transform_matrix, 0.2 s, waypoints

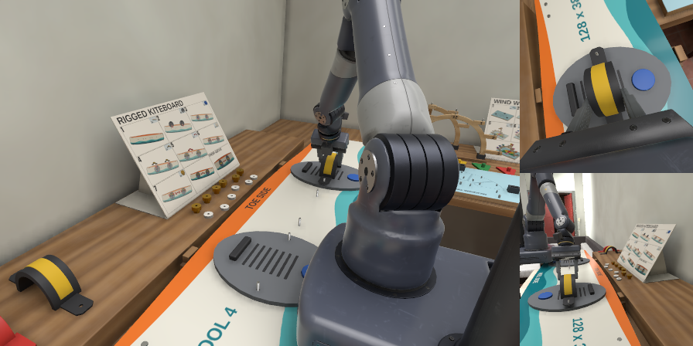R 270 -519 81, -1 -50 -87, -100 0 1, 53. Base. Camera 83 482 477, 37 -83 -42, -91 -42 3
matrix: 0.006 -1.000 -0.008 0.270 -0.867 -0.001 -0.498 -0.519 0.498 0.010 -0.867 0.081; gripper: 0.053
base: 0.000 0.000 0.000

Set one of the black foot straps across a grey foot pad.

matrix: 0.011 -1.000 -0.001 0.270 -0.864 -0.009 -0.503 -0.519 0.503 0.007 -0.864 0.076; gripper: 0.044
base: 0.000 0.001 0.000
